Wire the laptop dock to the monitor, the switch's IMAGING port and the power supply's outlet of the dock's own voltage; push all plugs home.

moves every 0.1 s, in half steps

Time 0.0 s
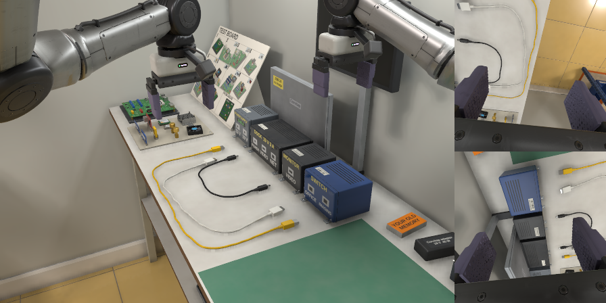C527 R550574459500600500408500461094e600555401 L470577447500600500408500461094e422535381

L500500500500500500460
R498502494500500502500 L492508492500502500460
R495508484498502504500 L479520481500504500460
R490516470498502508500 L460540462500508500460
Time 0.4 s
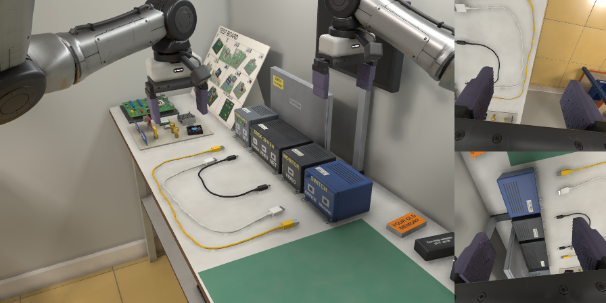C527 R550575457498600499408498461094e600555399 L468580445500600500407500463078e421535379

R488520457499504510500 L443556449500514500460
R487524445497504512500 L435564441500516500460
R487526437497506514500 L433566440500516500462
R488524433495506516500 L433566440500514500500
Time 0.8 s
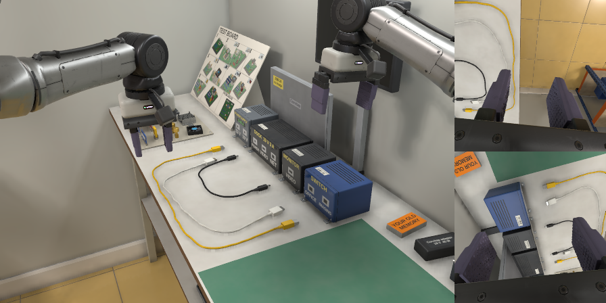C527 R547580446489599498407489465094e601557387 L454593433500600500404500473042e412536366

R492522430495508514500 L433566440500516500500
R496518430495508512500 L433566440500516500500
R502516430495508510500 L433564440500516500500
R506512430495510510500 L432566438500514500500e469484450
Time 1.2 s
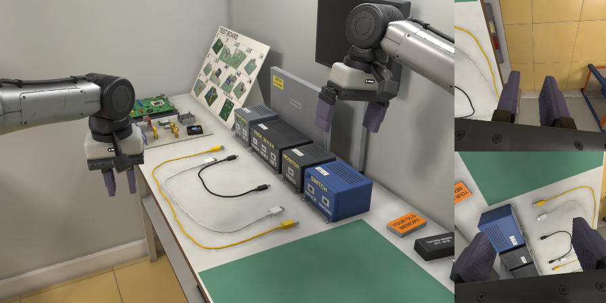C527 R547584431480598495407479471094e604555372 L440607420500600500401500484027e405535353

R508510427492510508500 L430566438500516500500
R510506427492508508500 L431566440500516500500
R514502429492508506500 L433566440500516500500
R518500435492508504500 L435564441500514500500
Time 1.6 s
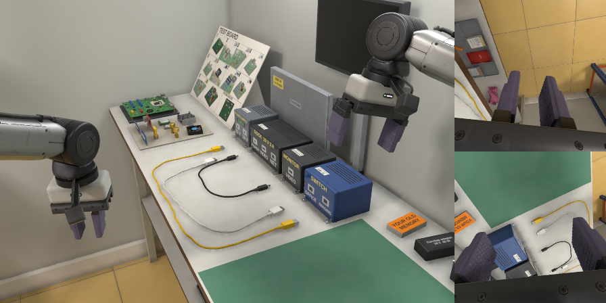C527 R549585416474596491406473478094e608551356 L426621407500600500400500496027e401532344

R517500443494508502500 L433562442500514500500
R514500455494506500500 L443552451500512500500
R510500469 L460540464500510502500
R505498484 L477522481
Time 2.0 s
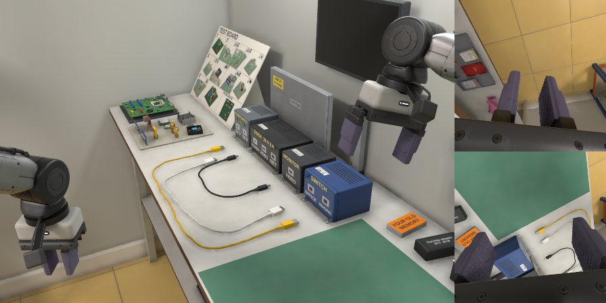C527 R552585408473596489406471482094e611546346 L415631398500600500400500504027e400531339

L492508492
L498502498500500500500
hold
hold
B501500497
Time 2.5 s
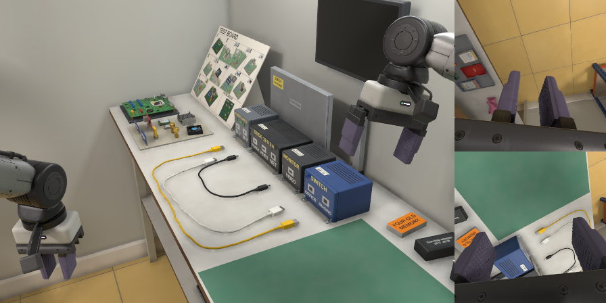C527 R552585407473596489406471482094e611545345 L415632398500600500400500504027e400531338

B504500491
B507500481
B511500471
B515500462
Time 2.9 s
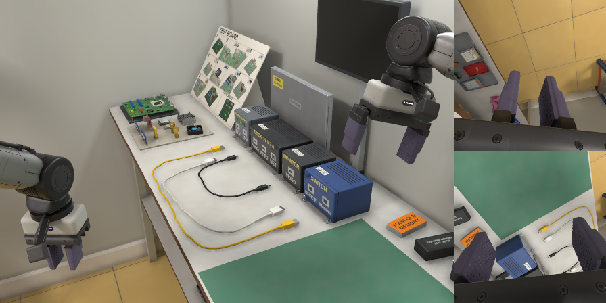C527 R553585408473596490405471487094e610545344 L416632405500600500400500509027e399531347

B520501453
B523502445
L498498502 B526503438
B529505432
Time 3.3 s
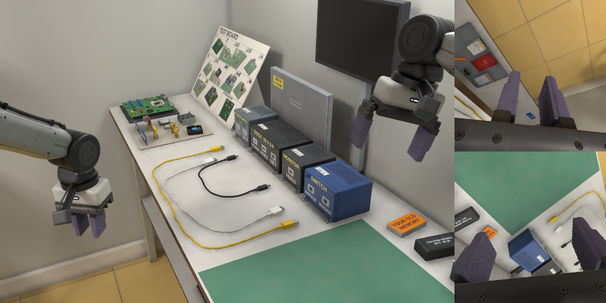C527 R557585411471596494404471499094e604545339 L421631426500600500402500522027e396531374

B531507426
B533508421
B535510418
B535514416
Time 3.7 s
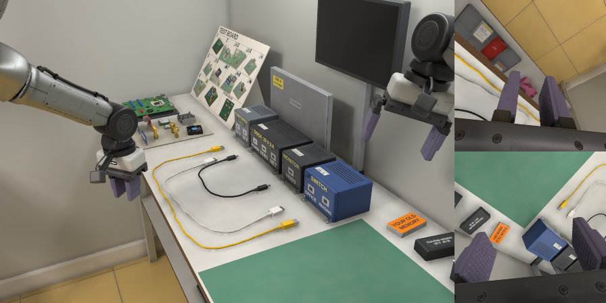C527 R563585415471596500406471520094e591545334 L433631459500600500409500542027e396531415

B534516415
B533517416
B532519417
B529521419
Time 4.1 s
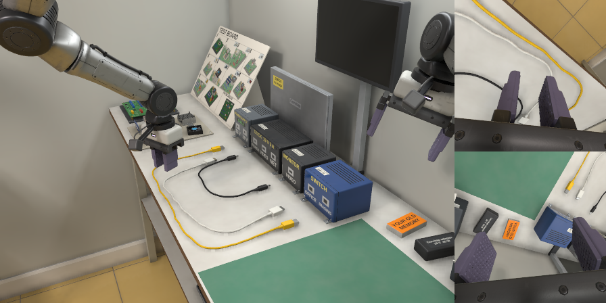C527 R566585417472596507414471542094e573545332 L450632491500600500422500563027e404531457

B526521422
B523521426
B520520433
B517519440
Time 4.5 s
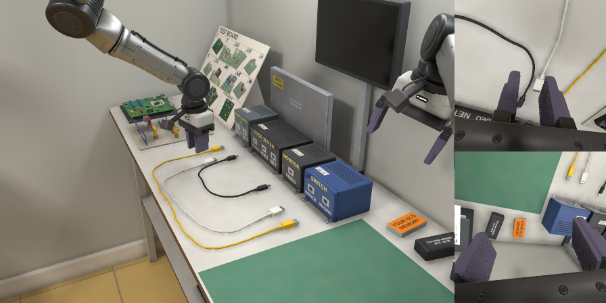C527 R565585416474596514427471562094e554545331 L471631517500600500440500580027e416531490

B514517447
B511514455
B508512463
B505509473
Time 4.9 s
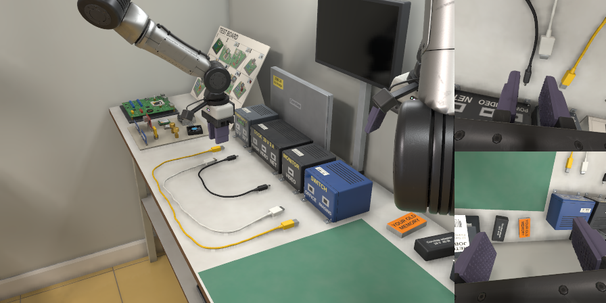C527 R564585415476596517435471571094e541545332 L483631527500600500451500587027e426531509

B504506483
B502502493
hold
hold
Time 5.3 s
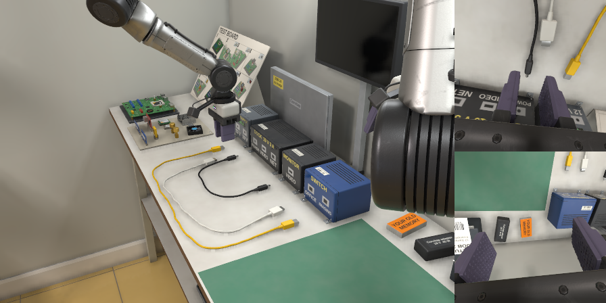C527 R563585415477596518438471573094e538546333 L488631529500600500454500589027e428531513

hold
hold
hold
hold
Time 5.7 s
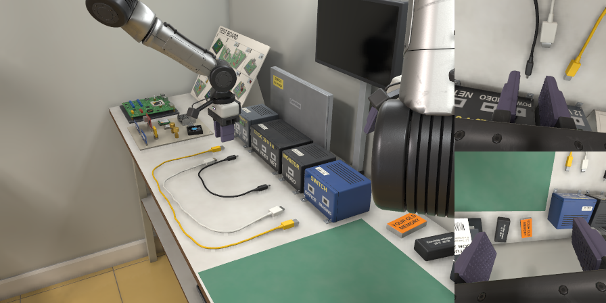C527 R563585415477596518438471573094e539546333 L487631529500600500454500589027e428531513

L502518502
L504536504
L506556502
L504564504
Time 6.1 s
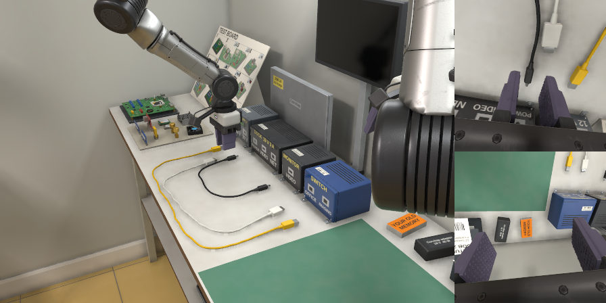C527 R563585415477596518438472573094e539546333 L488640530500600500454500589027e433535511

L504558504
L504542502
L500530502
L498524500
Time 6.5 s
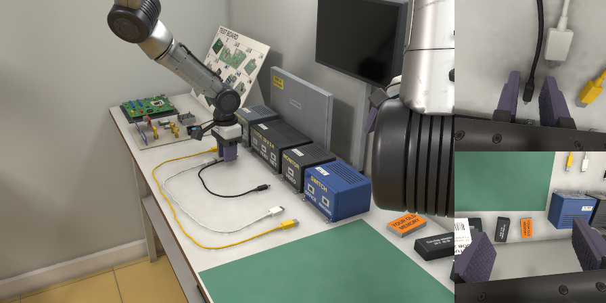C527 R563585415477596518438472573094e539546333 L489649530500600500454500589027e440540508

L500514500
hold
hold
L500500500500498500473
L500500500
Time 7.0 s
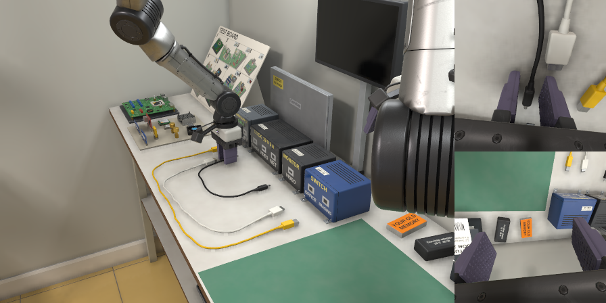C527 R563585415477596518438471573094e539546333 L489650530500600500454500589027e442541507

hold
hold
hold
hold
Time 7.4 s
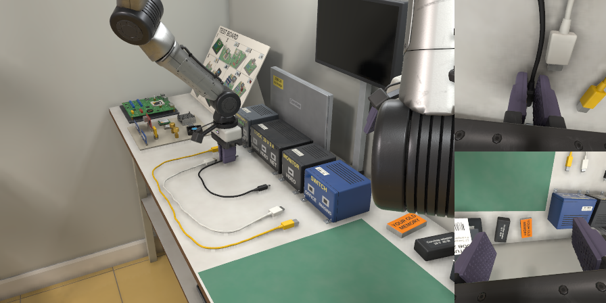C527 R563585415477596518438471573094e539546333 L489650530500600500454500589012e442541507

hold
hold
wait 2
L500478500
L502458502500502500500
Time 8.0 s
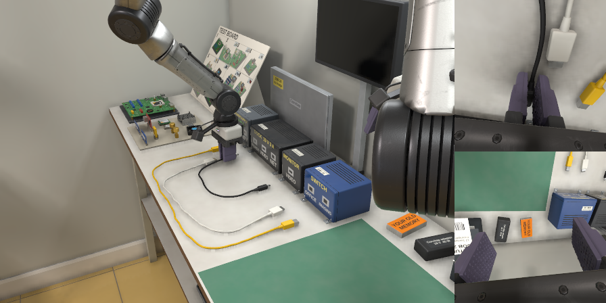C527 R563585415477596518438472573094e539546333 L489647530500600500454500589011e440540507

L521450513500508500500
L545458522500514500500
L555478523500512500500
L545498520
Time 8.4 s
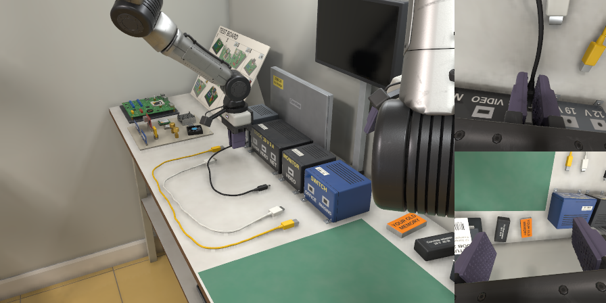C527 R563585415477596518438471573094e539545333 L497640534500600500461500592011e441537511

L523506511
hold
hold
hold
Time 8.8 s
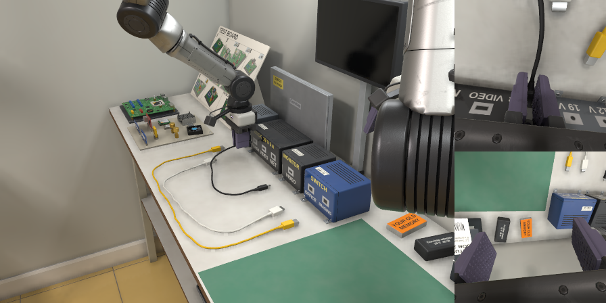C527 R563585415477596518438471573094e539546333 L499641535500600500460500592011e445538511

L506500502
L512500505
L516500507
L516500507
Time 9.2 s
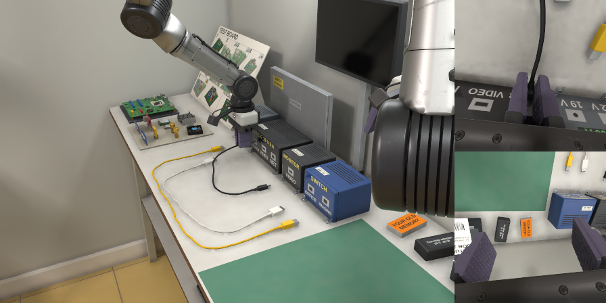C527 R563585415477596518438471573094e539546333 L501641536500600500460500592011e447539511

L520498507500502498500
L529496510502502496500
L539494512502502494500
L547492515504500492500
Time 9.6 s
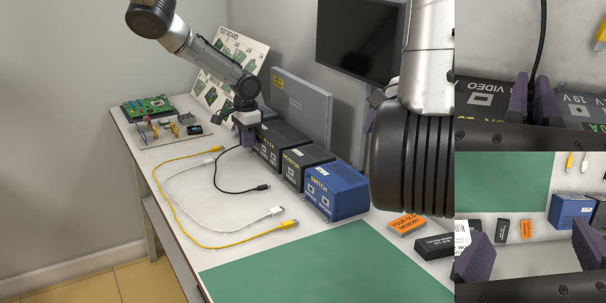C527 R562585415477596518438471573094e539546333 L503641537500600500461500592011e450539511

L541492512
L541492512
hold
hold
L520496507502500494500
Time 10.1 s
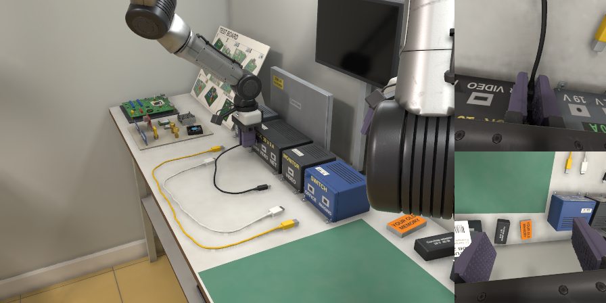C527 R562585414477596518438471573094e539545333 L503641537500600500461500592011e451539511

L504500502500500498511e492494504
L500500500
hold
hold
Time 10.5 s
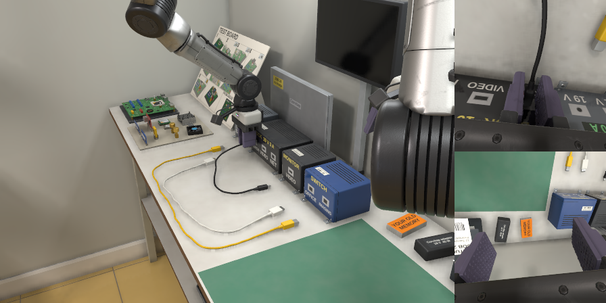C527 R563585415477596518438471573094e538546333 L504641537500600500461500592017e450538512

L500500500500500500500
hold
L498498498
L496484498
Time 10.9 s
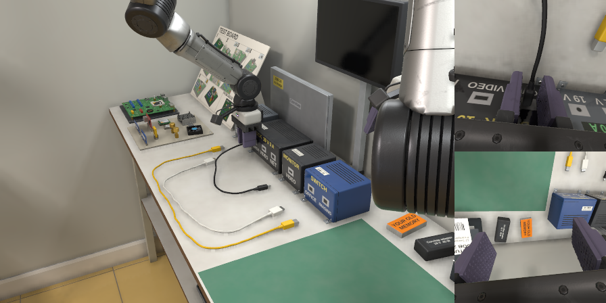C527 R563585415477596518438471573094e539546333 L503640537500600500461500592022e449538512

L488470495500500500513
L461466488500494500500
L435474478500490500500
L414490469500486500500
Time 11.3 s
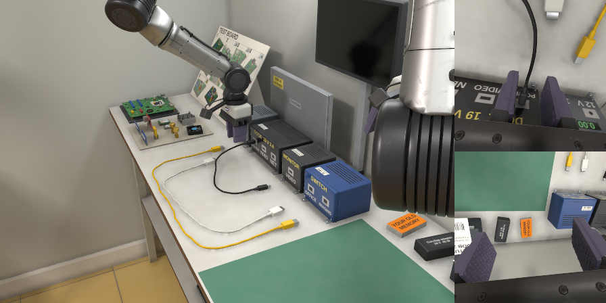C527 R563585415477596518438471573094e539545333 L494634534500600501456500590034e438535513

L412502469500484500500
L414508469498486500500
L420508472498488500500
L437508477500490500500
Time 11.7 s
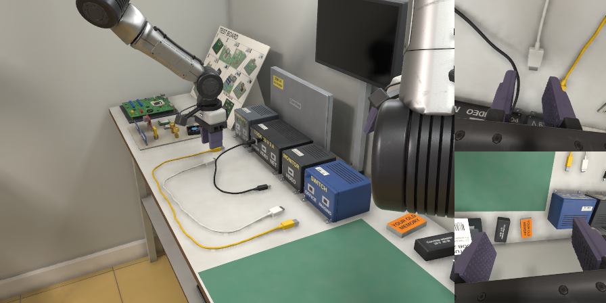C527 R563585415477596518438471573094e539546333 L476636528500600500448500585035e424531510

L459504484500492500500
L482502493
hold
hold
hold
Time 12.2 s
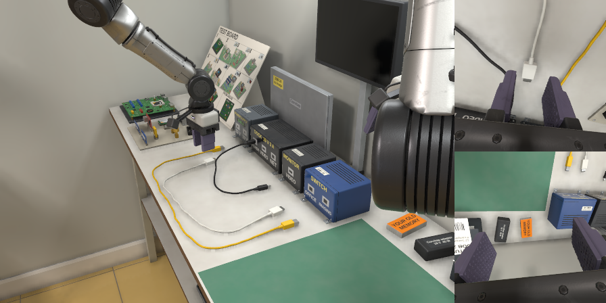C527 R563585415477596518438471573094e539545333 L473636526500600500446500584035e420530509

L500522500
L500542500
L502552498500498500500
L500548500
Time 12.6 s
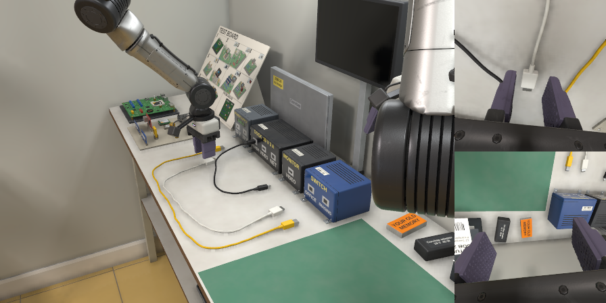C527 R563585415477596518438472573094e539546333 L473643526500600500445500584035e424534507

L498540502
L498530500
L500516500
L500506500
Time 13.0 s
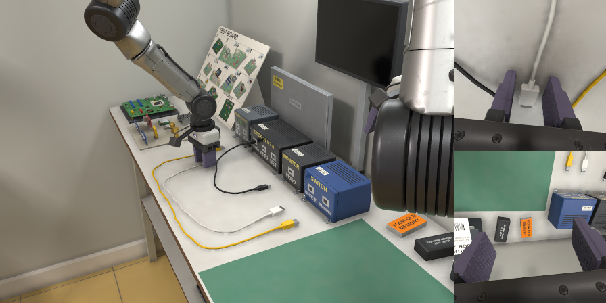C527 R563585415477596518438472573094e539545333 L473650526500600500445500583035e428538505

hold
L500500500500500500465
L500500500
hold
hold
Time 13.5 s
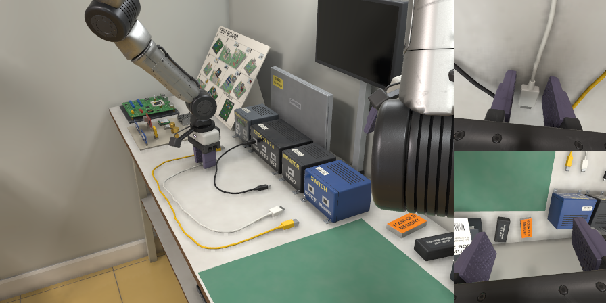C527 R563585415477596518438471573094e539545333 L473650526500600500445500583033e429538505

hold
hold
hold
hold
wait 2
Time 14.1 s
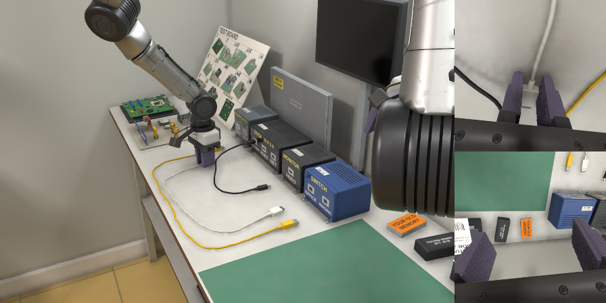C527 R563585415477596518438471573094e539545333 L473650526500600500445500583020e429538505

L500476500e483482513
L502450498e467468522
L518430497500504500500
L543428490500510500500
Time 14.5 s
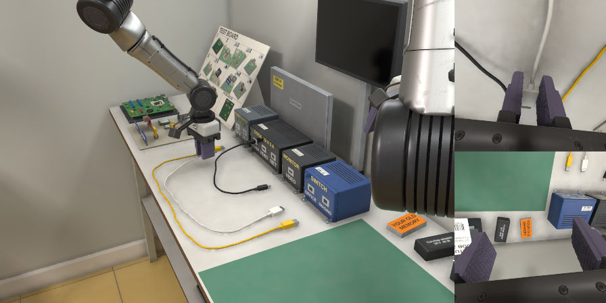C527 R563585415477596518438471573094e539546333 L473643526500600500445500584020e424533508

L579452484500514500500
L603484482500518500500
L615508482500520500500
L607516486500518500500
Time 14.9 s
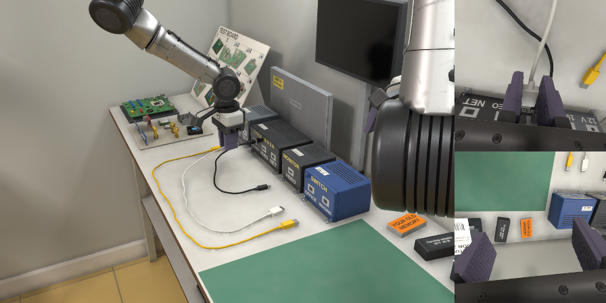C527 R563585415477596518438472573094e539546333 L493636522500600500456500590020e432536510

L578524496
L546530503500504500500
L518522505
hold
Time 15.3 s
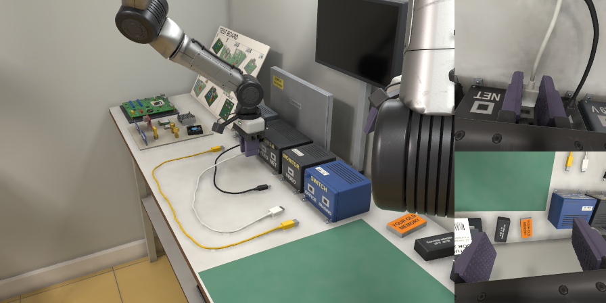C527 R563585415477596518438472573094e539546333 L505640522500600500461500592020e445541508

hold
hold
hold
hold
L506500504
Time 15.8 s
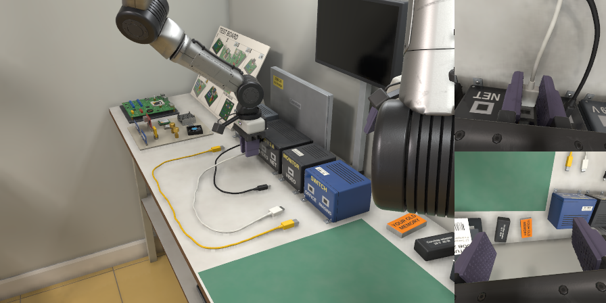C527 R563585415477596518438471573094e539546333 L505641522500600500461500592020e445541508

L512500507
L516500507
L516500505
L520498507500500498500
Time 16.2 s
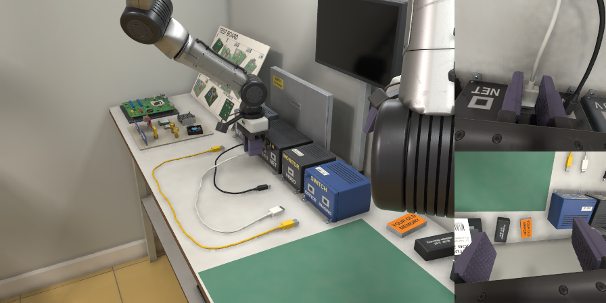C527 R563585415477596518438471573094e539546333 L507641524500600500461500592020e447541508

L531496510502500496500
L539494514502502494500
L547492515504502492500
L547492515
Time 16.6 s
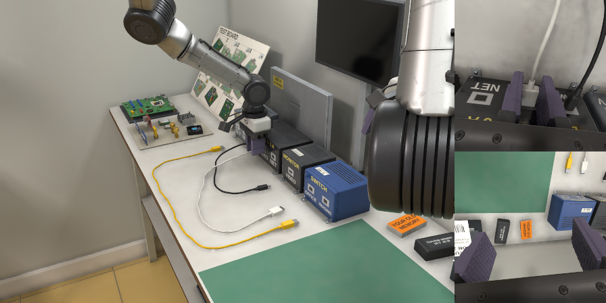C527 R562585414477596518438471573094e539546333 L509641524500600500461500592020e450541508

hold
hold
hold
L520496507500500496500
L504500502500500498511
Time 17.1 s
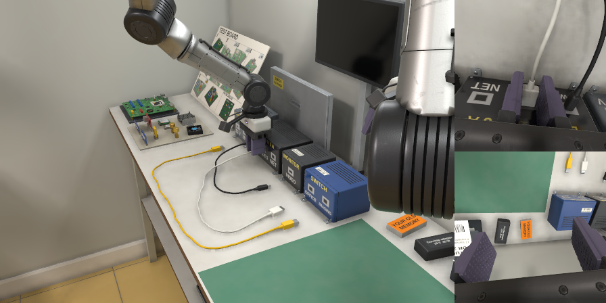C527 R562585414477596518438471573094e539546333 L509641524500600500461500592020e450541508

L500500500
L502500500500500500500
L502500500
hold
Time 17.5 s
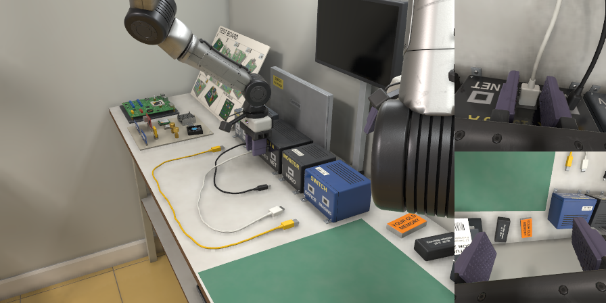C527 R563585415477596518438471573094e538546333 L509641524499600500461500592029e449541508

hold
L498498500
L492480500e483486513
L482464505
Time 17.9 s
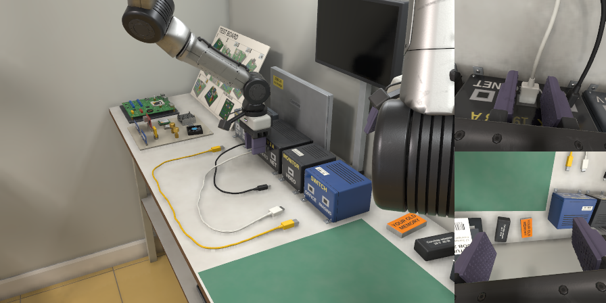C527 R563585415477596518438472573094e539545333 L508638524500600500461500592031e448541509

L455466526
L430480544
L415494557
L411504561
